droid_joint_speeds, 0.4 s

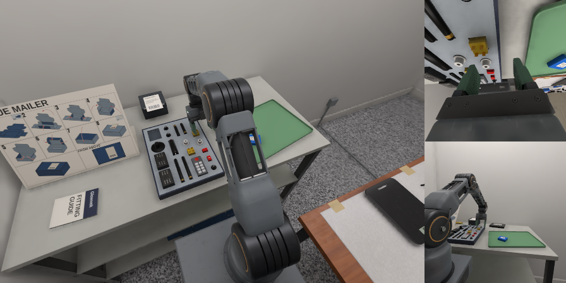R joints 3 46 75 -1 78 -8, 556 -27 83, -33 -1 -95, 10 -99 -3, 65. Torso joints 469. Base. Head -21 50. Camera 11 139 672, 60 -23 -77, -36 -93 0

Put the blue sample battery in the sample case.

[0.40, -0.40, 0.65, -0.06, -0.60, -1.41, 0.31, 0.000, 0.000, 0.000, 0.000, 0.00, 0.00]
